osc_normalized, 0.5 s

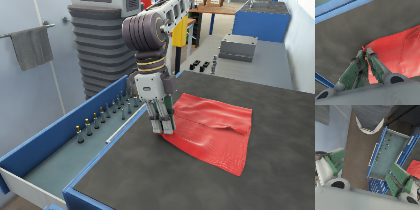R 424 76 626, 0 0 -100, 0 100 0, 112. L 676 645 236, 3 24 -97, -100 1 -3, 7. Camera 1079 810 565, -77 -35 -52, -42 91 1

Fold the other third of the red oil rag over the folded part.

[-0.003, -0.005, 0.001, 0.000, 0.000, -0.001, -1.00, -0.293, 0.013, 0.415, -0.285, 0.045, -0.189, 0.87]
